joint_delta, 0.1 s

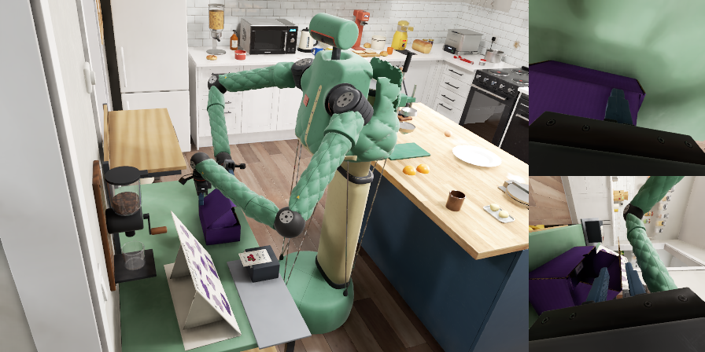R joints 69 46 -117 117 -132 -28 83, 526 27 171, 5 100 0, -19 1 98, 30. L joints 46 33 -64 107 55 -99 60, 682 76 112, 0 1 -100, -5 -100 -1, 0. Torso joints 840. Base. Camera 970 1633 1194, -30 -81 -51, -95 31 6

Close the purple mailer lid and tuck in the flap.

R510509487503494490514500 B500500500
